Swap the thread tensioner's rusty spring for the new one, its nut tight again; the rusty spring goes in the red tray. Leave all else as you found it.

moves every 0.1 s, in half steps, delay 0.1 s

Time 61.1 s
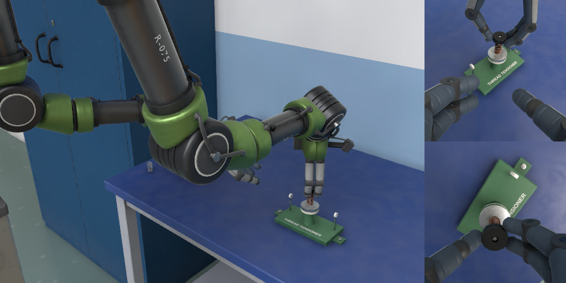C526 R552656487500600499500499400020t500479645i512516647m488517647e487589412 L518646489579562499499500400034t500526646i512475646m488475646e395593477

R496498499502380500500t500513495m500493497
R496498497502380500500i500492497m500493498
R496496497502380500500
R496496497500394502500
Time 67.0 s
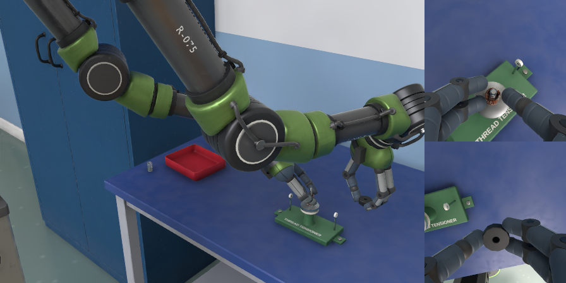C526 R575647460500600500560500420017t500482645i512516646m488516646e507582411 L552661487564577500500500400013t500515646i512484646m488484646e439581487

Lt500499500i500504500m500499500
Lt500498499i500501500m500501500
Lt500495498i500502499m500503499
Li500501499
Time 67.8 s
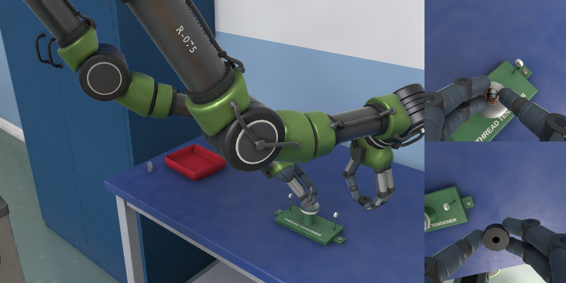C526 R575647460500600500560500420017t500482645i512516646m488516646e507582411 L552661487564577500500500400008t500511645i512487646m488485647e439581487

L496474501
L498460500
Rt500511496m500492497 L498448500
L498440500
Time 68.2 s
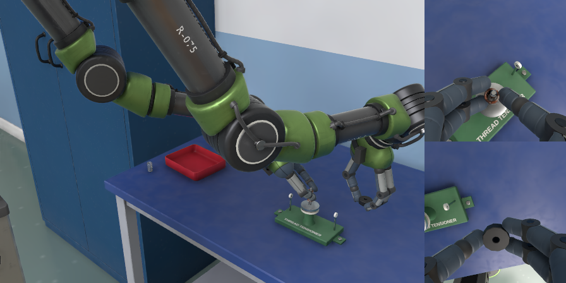C526 R575647460500600500560500420017t500482645i512516646m488516646e507582411 L551658487564577500500500400008t500512645i512487646m488486647e437583486

L496438499
L498438500
L491452505i500502500
L482470516498496500500
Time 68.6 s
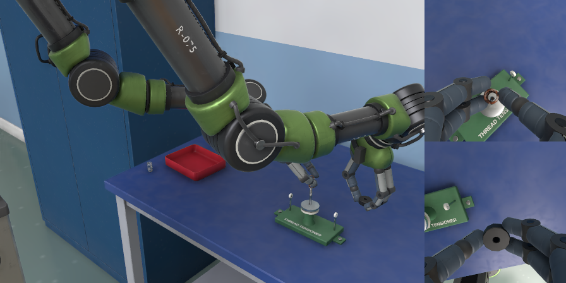C526 R575647460500600500560500420017t500482645i512516646m488516646e507582411 L552648487564577500500500400008t500511645i512487646m488485647e434584486

L467484534498490502500
L453494550498484502500t500496498i500502499m500505498
L439496567497478504500
L425500581497472504500t500496499
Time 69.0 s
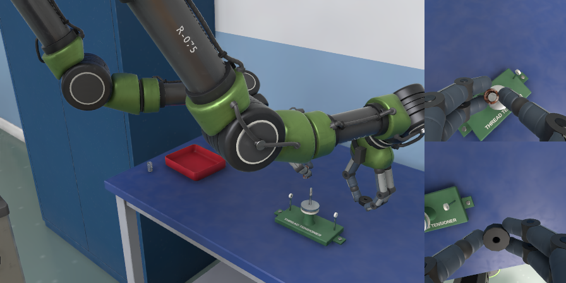C526 R575647460500600500560500420017t500482645i512516646m488516646e507582411 L548644491564577502504499400008t500511645i512488646m488486647e429586486

L416502590497468506500
L411508595497468506500
L411514597497466508500
L411520597497464508500
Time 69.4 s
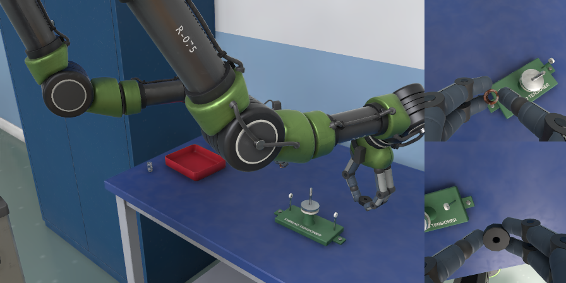C526 R575647460500600500560500420017t500482645i512516646m488516646e507582411 L535645506560579511520498402007t500511646i512488646m488486647e417590486

L413526597497462508500
L413532595497460508500
L413536595497460508500
L413538595499460508500
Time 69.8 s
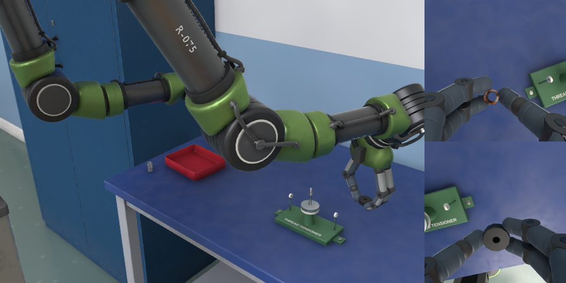C526 R575647460500600500560500420017t500482645i512516646m488516646e507582411 L520649522553582521540497409007t500511646i512488646m488486647e409592485

L413538595499462508500
L415536596497462508500
L413536595497466508500
L413534595497470506500
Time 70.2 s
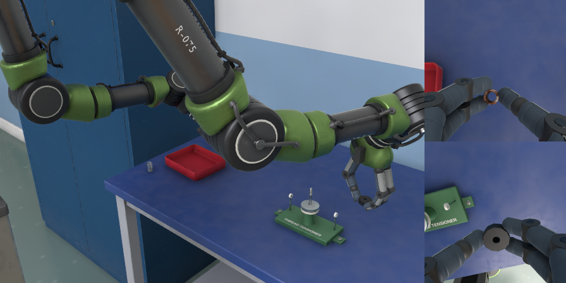C526 R575647460500600500560500420017t500482645i512516646m488516646e507582411 L506656539544585530560498420007t500511646i512488646m488486647e404593484

L413530595499474506500
L415528594499476504500
L422524589499478504500
L429520577499482504500
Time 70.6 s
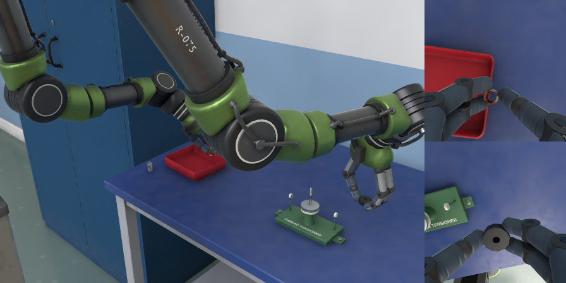C526 R575647460500600500560500420017t500482645i512516646m488516646e507582411 L492661555536586535572498430007t500511646i512488646m488486647e402593485

L444514561499486504500
L458510543499490504500
L472506527500492502500
L486502514
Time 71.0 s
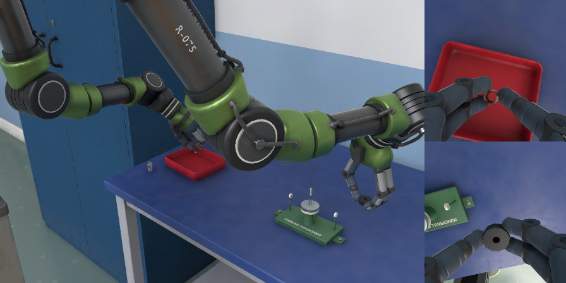C526 R575647460500600500560500420017t500482645i512516646m488516646e507582411 L482664566531587537578499437007t500511646i512488646m488486647e402592488

hold
hold
hold
hold
hold
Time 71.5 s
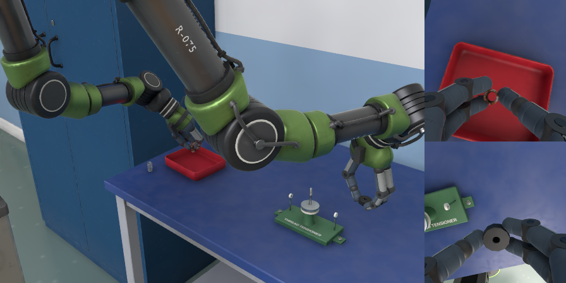C526 R575647460500600500560500420017t500482645i512516646m488516646e507582411 L480665568530587538579500439007t500511646i512488646m488486647e403592489

hold
L500498498
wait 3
L496516497
L496532497
L494548497
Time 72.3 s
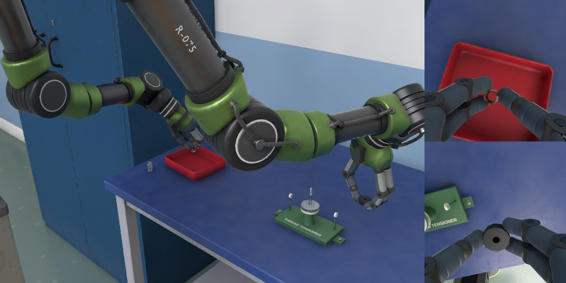C526 R575647460500600500560500420017t500482645i512516646m488516646e507582411 L480665568530587538579500439007t500511646i512488646m488486647e403592489

L496550499
L496546497
L496534499t500497499i500501500
Lt500499500i500501500m500502500
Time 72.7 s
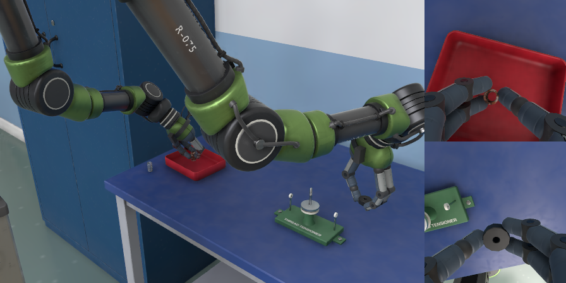C526 R575647460500600500560500420017t500482645i512516646m488516646e507582411 L480673568530587538579500439007t500511646i512488646m488486647e404592491

L498508500t500501500i500499500m500499500
Lt500502500i500498500m500498500
L498500498t500503500i500496500m500497500
Lt500504500i500495500m500496500
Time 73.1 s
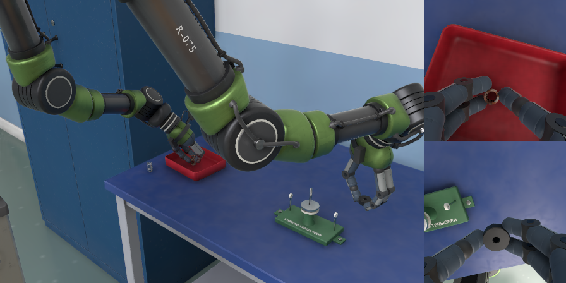C526 R575647460500600500560500420017t500482645i512516646m488516646e507582411 L480676568530587538579500439010t500512646i512487646m488484647e405592492

Lt500511500i500491500m500492500
Lm500495500
hold
hold
